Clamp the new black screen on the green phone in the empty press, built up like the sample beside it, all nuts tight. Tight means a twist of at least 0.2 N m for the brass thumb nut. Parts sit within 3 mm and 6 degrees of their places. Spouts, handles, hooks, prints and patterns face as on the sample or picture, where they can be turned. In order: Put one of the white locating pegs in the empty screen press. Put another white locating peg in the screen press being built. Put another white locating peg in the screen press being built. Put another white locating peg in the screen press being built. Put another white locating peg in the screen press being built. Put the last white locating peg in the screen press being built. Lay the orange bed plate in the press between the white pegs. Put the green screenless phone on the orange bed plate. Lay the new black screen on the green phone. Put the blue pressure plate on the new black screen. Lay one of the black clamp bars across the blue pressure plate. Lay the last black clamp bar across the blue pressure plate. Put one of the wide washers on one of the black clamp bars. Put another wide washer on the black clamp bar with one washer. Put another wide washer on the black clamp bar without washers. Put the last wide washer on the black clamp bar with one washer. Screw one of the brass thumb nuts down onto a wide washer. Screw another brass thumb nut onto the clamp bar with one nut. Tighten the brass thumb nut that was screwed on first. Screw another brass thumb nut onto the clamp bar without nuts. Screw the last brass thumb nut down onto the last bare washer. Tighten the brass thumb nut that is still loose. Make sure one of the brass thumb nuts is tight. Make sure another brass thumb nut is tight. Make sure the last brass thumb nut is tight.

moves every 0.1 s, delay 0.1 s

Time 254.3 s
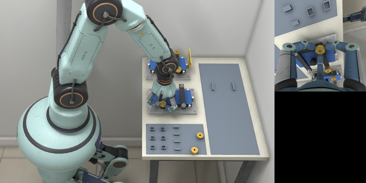C549 R526789477500600500431500573029t500477633i519512633m481511633e478654465

Rt500505500i495497500m504497500
hold
R500500500500501500500t500505500i495497500m504497500
Rt500500499i499499499m501500499
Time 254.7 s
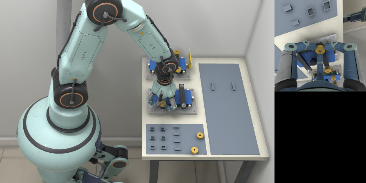C549 R526789477500600500431500573022t500481633i516510633m483509633e478654465

R500500500500502500500t500505496i492495494m508496495
R500500500500504500500t500511492i485491488m515491488
R500500500500514500500t500515490i480489484m520489484
R500499500500526500500m519489485
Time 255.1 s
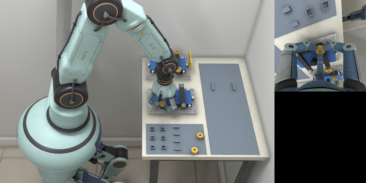C549 R526789477500600500436500577019t500482632i515508632m485509632e478654465

R500499500500531500500m518489486
R500499500500532500500
R500498500500532500500t500509494i485494490m513490490
R500499500500532500500t500508495i486495491m512491491
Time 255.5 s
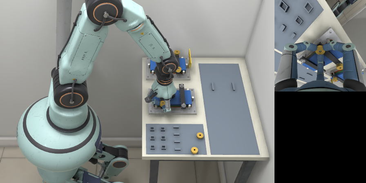C549 R526789477500600500477500597018t500483632i515507632m485509632e478654465

R500499500500532500500
R500499500500532500500
R500499500500532500500
R500499500500532500500
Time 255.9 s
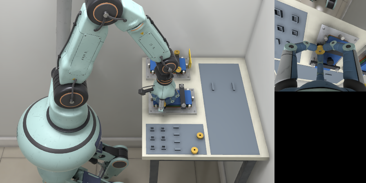C549 R526789477500600500525500597019t500482632i515507632m485509632e478654465

R500499499500532500500
R500499499500532500500
R500499500500532500500t500509494i485495490m513490489
R500499500500531500500t500511493i483494488m515489488
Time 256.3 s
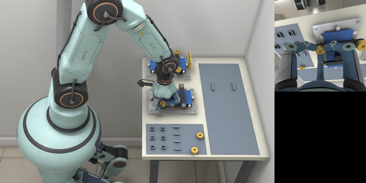C549 R526789477500600500567500574019t500482632i515508632m485509632e478654465

R500499499501532500500t500510494i484494489m514489489
R500499499501532500500i485495490m513490489
R500499499500532500500i484494489m514489489
R500499499500532500500t500512492i482493487m516489486
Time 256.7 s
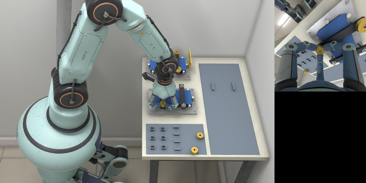C549 R526789477500600500592500540019t500482632i515508632m485509632e478654465

R500499499500532500500t500513491i481492485m518488484
R500499499500531500500m518488485
R500498499500532500500
R500498499500532500500t500513492
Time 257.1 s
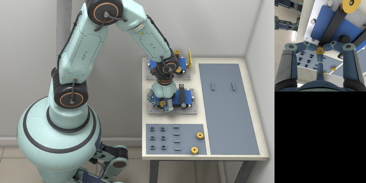C549 R526789477500600500600500493018t500482632i515508632m485508632e478655465

R500498499500532500500
R500498499500532499500
R500498499500531499500
R499498499501531500500
